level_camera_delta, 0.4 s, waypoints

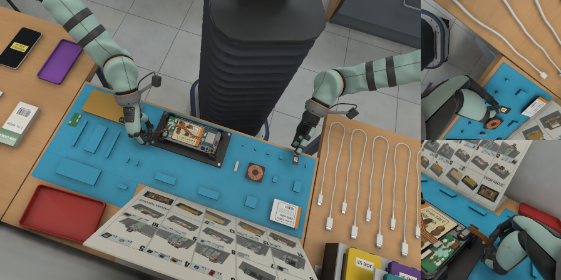R -115 708 280, 42 90 -10, -23 0 -97, 0, tips 14 32 90, 17 42 91, 5 37 57. L 292 684 238, -45 6 -89, 5 -99 -9, 0, tips 14 -35 104, 15 -44 105, 5 -38 52. Base. Camera 724, 7 93 36, 100 -8 0

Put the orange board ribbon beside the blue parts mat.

R497493499500500500501t500501499i499498499m500500500 Lt502492497i501510496m500500500 B500500500
